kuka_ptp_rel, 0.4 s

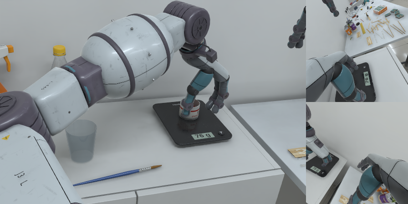R joints 105 60 -37 111 -114 98 -144, 733 -360 274, 0 0 -100, 100 0 0, 119, tips 21 -14 152, 30 130 154, 6 130 155. L joints 117 18 -71 84 80 -76 -7, 802 -122 101, 0 15 -99, -34 93 14, 80, tips 22 -7 153, 30 -108 155, 5 -108 155. Torso joints 288. Camera 37 273 579, 83 -28 -48, -29 -96 7

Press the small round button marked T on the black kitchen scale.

R: PTP_REL {A1 0.04, A2 -0.05, A3 -0.03, A4 0.01, A5 -0.02, A6 0.04, A7 0.03}
L: PTP_REL {A1 -0.38, A2 0.37, A3 0.33, A4 0.45, A5 1.72, A6 -1.67, A7 0.47}
L: GRIP(80.5)
